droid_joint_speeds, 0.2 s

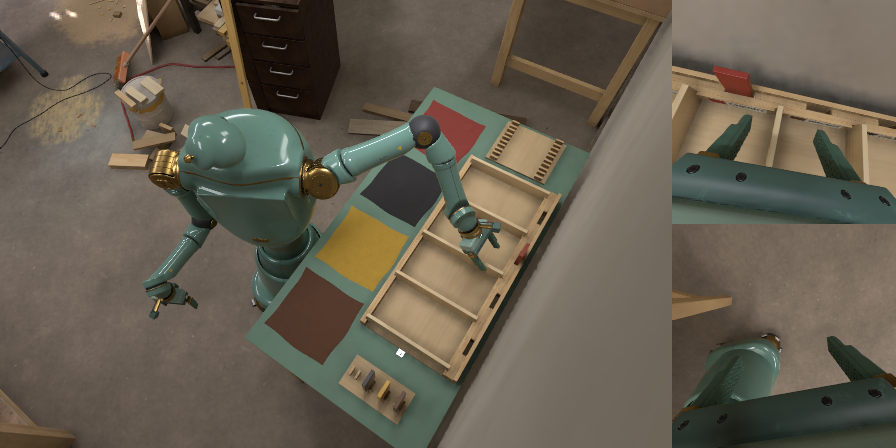R joints 3 -3 19 105 135 125 117, 341 -329 722, 0 0 -100, 0 -100 0, 110. L joints 44 124 -99 103 22 -16 123, 148 761 942, 30 55 -78, 88 -47 0, 82. Torso joints 341. Base. Camera 792 481 2396, -44 -14 -89, -12 99 -9

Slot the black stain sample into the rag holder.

[0.00, 0.00, 0.00, 0.01, 0.00, 0.01, 0.00, 0.00, -0.12, 0.01, 0.34, 0.63, 0.33, -0.74, 0.18, 0.25, -0.001, 0.000, 0.000, 0.00]
